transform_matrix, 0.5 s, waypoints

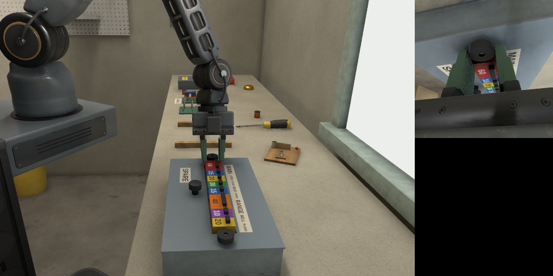R 227 -364 84, -22 -15 -96, 56 -83 0, 30. Base. Camera -384 -714 404, 80 48 -37, 52 -86 1
matrix: 0.797 0.562 -0.221 0.227 0.541 -0.827 -0.153 -0.364 -0.269 0.003 -0.963 0.084; gripper: 0.030
base: 0.000 0.000 0.000

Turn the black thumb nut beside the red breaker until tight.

matrix: 0.796 0.563 -0.223 0.256 0.541 -0.826 -0.155 -0.348 -0.272 0.003 -0.962 0.083
base: 0.000 0.000 -0.001
